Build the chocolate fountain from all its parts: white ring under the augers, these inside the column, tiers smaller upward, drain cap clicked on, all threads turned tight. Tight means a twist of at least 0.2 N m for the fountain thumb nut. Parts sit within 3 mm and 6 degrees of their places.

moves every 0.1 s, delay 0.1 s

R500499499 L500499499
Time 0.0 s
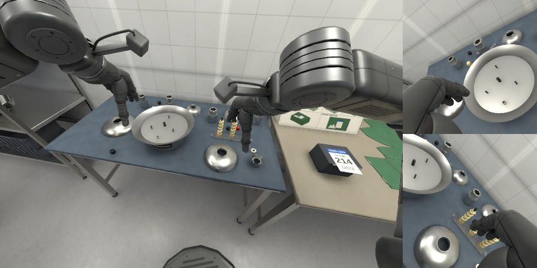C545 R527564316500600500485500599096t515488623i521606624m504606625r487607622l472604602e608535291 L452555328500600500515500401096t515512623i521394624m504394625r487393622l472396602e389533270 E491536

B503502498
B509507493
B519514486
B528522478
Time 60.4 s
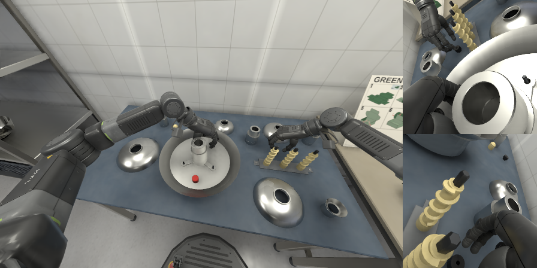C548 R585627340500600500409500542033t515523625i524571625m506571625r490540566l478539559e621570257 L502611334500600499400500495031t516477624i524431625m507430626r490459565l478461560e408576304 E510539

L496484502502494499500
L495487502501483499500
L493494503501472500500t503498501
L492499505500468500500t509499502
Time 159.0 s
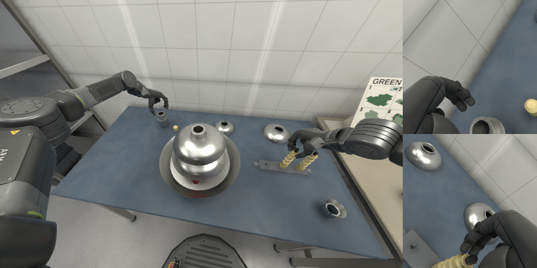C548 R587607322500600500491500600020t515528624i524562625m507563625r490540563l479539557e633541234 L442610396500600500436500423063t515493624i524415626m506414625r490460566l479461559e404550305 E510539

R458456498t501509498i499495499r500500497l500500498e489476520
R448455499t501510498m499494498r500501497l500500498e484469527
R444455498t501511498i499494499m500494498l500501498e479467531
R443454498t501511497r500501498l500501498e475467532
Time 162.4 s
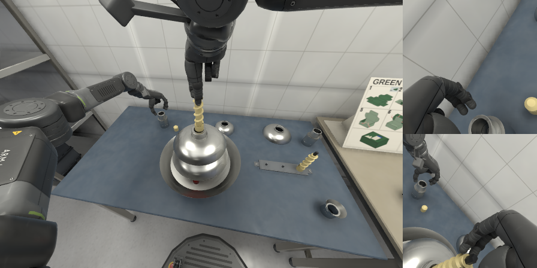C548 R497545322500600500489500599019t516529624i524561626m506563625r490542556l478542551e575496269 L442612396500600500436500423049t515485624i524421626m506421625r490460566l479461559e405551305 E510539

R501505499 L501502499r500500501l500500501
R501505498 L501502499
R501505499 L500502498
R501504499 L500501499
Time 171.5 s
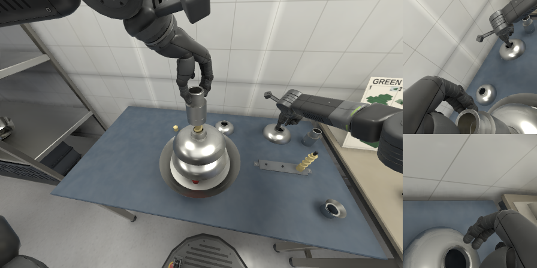C548 R601623373501600501582499558049t515515625i524578625m506579625r490540566l478539559e596548284 L496544321500600500436500423034t515478624i524430626m506428625r490457556l478459551e403504285 E510539

L501504498
L500504498
L500504499
L500504499
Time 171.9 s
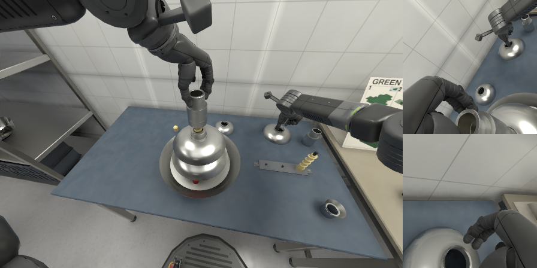C548 R601623373501600501582499558049t515515625i524578625m506579625r490540566l478539559e596549284 L496546321500600500436500423034t515478624i524430626m506428625r490457556l478459551e403504285 E510539

L500504499
L499504499
L499504499
L499504499
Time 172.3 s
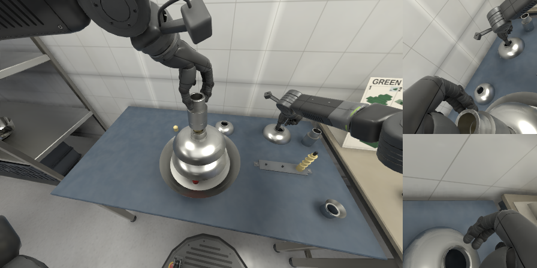C548 R601623373501600501582499558049t515515625i524578625m506579625r490540566l478539559e596549284 L496549321500600500436500423034t515478624i524430626m506428625r490457556l478459551e403505285 E510539

L500504498
L500504498
L500504499
L500504499
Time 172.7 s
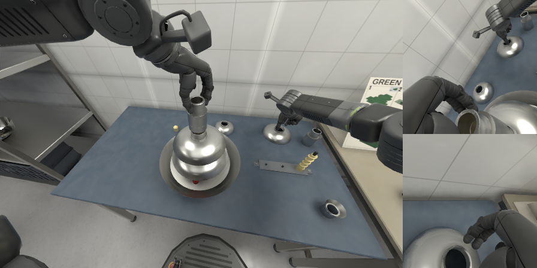C548 R601623373501600501582499558049t515515625i524578625m506579625r490540566l478539559e596549284 L496551321500600500436500423034t515478624i524430626m506428625r490457556l478459551e403505286 E510539

L500504499
L500504499
L499504499
L499504499
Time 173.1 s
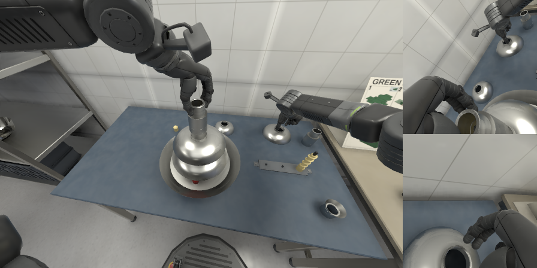C548 R601623373501600501582499558049t515515625i524578625m506579625r490540566l478539559e596549284 L496553321500600500436500423034t515478624i524430626m506428625r490457556l478459551e403506286 E510539

L499504498
L500504498
L500504499
L500504499
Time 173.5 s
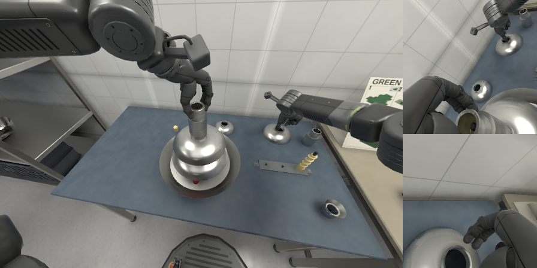C548 R601623373501600501582499558049t515515625i524578625m506579625r490540566l478539559e596549284 L496555321500600500436500423034t515478624i524430626m506428625r490457556l478459551e402507287 E510539

L500504499
L500504499
L500504499t501479495e501499500
L499504498
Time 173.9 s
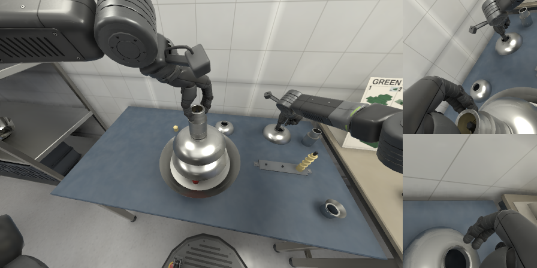C548 R601623373501600501582499558049t515515625i524578625m506579625r490540566l478539559e596549284 L496558321500600500436500423034t515478624i524430626m506428625r490457556l478459551e402508287 E510539

L500504498
L500503499
hold
hold
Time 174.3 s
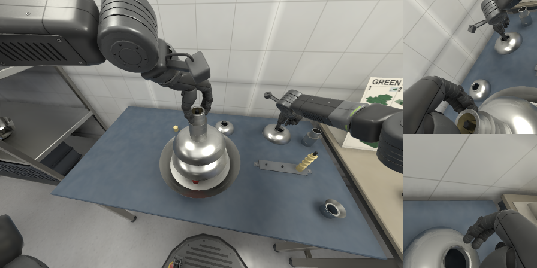C548 R601623373501600501582499558049t515515625i524578625m506579625r490540566l478539559e596549284 L496559321500600500436500423034t515478624i523430626m506429625r490457556l478459551e402507287 E510539

hold
R500501500
R500502501
R500504501
R500504500
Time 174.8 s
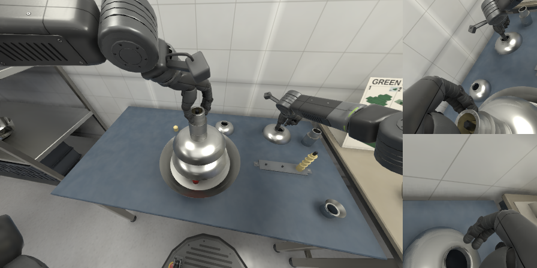C548 R601624374501600501582499558049t515515625i524578625m506579625r490540566l478539559e596549285 L496559321500600500436500423034t515478624i523430626m506429625r490457556l478459551e402508287 E510539

R501504500500500499500
R501503500e495501503
R500504500
R500503499
